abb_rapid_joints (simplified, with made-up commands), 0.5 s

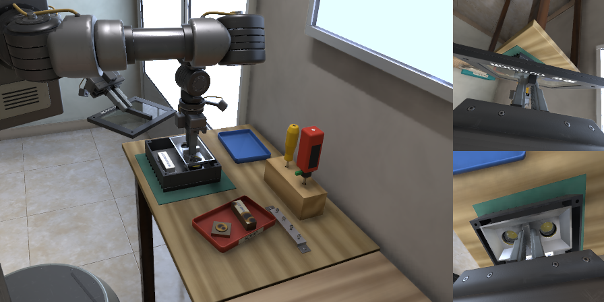R joints 95 36 -114 117 -70 -6 10, 450 -251 62, 0 0 -100, -36 -93 0, 11. L joints 66 36 -91 132 -29 -31 80, 391 -9 121, 21 -79 -58, 96 27 -1, 11. Torso joints 714. Base. Camera -219 -1026 658, 63 59 -50, 71 -70 6
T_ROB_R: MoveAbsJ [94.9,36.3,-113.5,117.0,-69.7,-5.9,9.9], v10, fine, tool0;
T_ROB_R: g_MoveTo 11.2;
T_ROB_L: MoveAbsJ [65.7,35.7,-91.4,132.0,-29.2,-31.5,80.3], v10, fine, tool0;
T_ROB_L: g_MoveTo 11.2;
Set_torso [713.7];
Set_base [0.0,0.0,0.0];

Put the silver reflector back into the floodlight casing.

T_ROB_R: MoveAbsJ [93.4,36.1,-113.9,116.1,-69.0,-7.2,9.1], v30, fine, tool0;
T_ROB_R: g_MoveTo 9.4;
T_ROB_L: MoveAbsJ [65.4,35.9,-91.3,132.1,-28.9,-31.5,80.0], v10, fine, tool0;
T_ROB_L: g_MoveTo 0.0;
Set_base [0.2,0.0,0.0];
